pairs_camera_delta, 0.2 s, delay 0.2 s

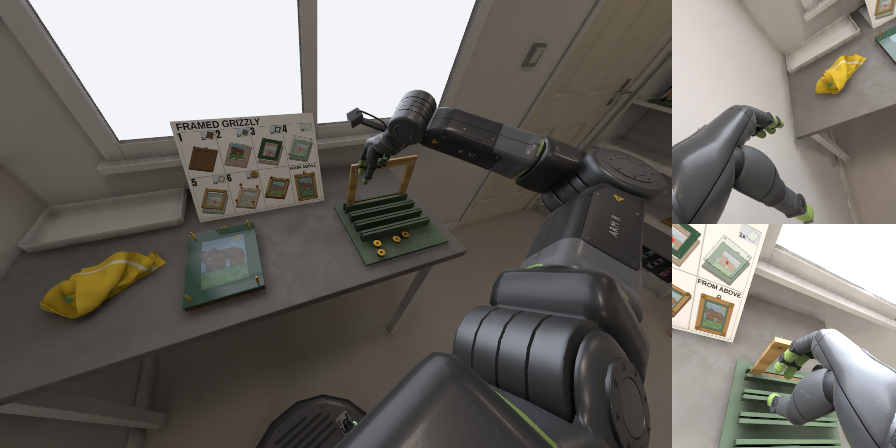R 80 -135 618, -21 69 69, -3 -71 71, 26, tips 15 26 125, 24 67 126, 6 67 126, -10 40 66, -21 39 59. L -490 196 33, -6 70 71, 59 60 -55, 96, tips 15 12 123, 21 -106 124, 4 -106 125, -13 -107 122, -28 -104 102. Base. Head -36 41. Camera 539, 6 -70 -71

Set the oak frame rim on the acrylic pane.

R: position x=+63 y=-54 z=+32 rotation rx=+11.6 ry=-6.0 rz=-12.6 thumb thumb_x=+0 thumb_y=+0 thumb_z=+0 index index_x=+0 index_y=+0 index_z=+0 middle middle_x=+0 middle_y=+0 middle_z=+0 ring ring_x=+0 ring_y=+0 ring_z=+0 little little_x=+0 little_y=+0 little_z=+0 | base forward=+0 left=+0 turn_left=+0.0
